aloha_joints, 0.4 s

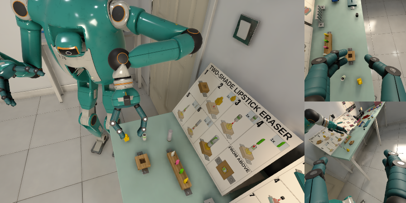R joints 21 13 3 132 69 -84 85, 391 -47 214, 33 89 -32, 80 -44 -41, 126, tips 0 -75 146, 12 74 147, -12 74 147. L joints 42 82 -31 125 -130 84 -17, 479 389 169, 51 26 -82, 37 -93 -6, 39, tips 0 30 146, 12 -26 147, -12 -26 147. Torso joints 470. Base. Camera 794 500 615, -73 -11 -68, -18 98 4
[0.738, 1.427, -0.538, 2.181, -2.269, 1.469, -0.293, 0.31, 0.000, 0.030, 0.146, 0.012, -0.026, 0.147, -0.012, -0.026, 0.147, 0.372, 0.221, 0.047, 2.312, 1.199, -1.459, 1.478, 1.00, 0.000, -0.075, 0.146, 0.012, 0.074, 0.147, -0.012, 0.074, 0.147, 0.470, 0.000, 0.000, 0.000]

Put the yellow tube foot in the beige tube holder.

[0.734, 1.351, -0.650, 2.308, -2.432, 1.635, -0.160, 0.27, 0.000, 0.026, 0.146, 0.012, -0.025, 0.147, -0.012, -0.025, 0.147, 0.371, 0.221, 0.047, 2.311, 1.199, -1.459, 1.476, 1.00, 0.000, -0.075, 0.146, 0.012, 0.074, 0.147, -0.012, 0.074, 0.147, 0.470, 0.000, 0.000, 0.000]
